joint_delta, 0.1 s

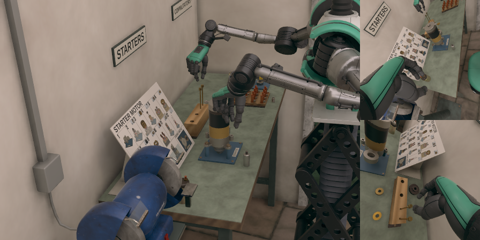R joints 49 38 -28 66 79 -83 -59, 562 -281 212, -1 1 -100, 41 91 0, 9, tips 15 30 124, 16 63 125, 6 44 74, -10 40 67, -21 39 60. L joints 102 120 -90 130 116 -72 -41, 273 370 343, 0 -1 -100, -64 77 -1, 24, tips 15 -27 124, 23 -67 125, 6 -66 125, -10 -41 66, -21 -39 60. Torso joints 394. Base. Camera 5 1592 956, 30 -85 -44, -95 -31 -5

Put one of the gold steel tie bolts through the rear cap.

R489494497484492519485501t500499500i500502500m500500501r500500500l500500500 L500501500500500500499501t500500500i500500500m500500500l500500500 B500500500
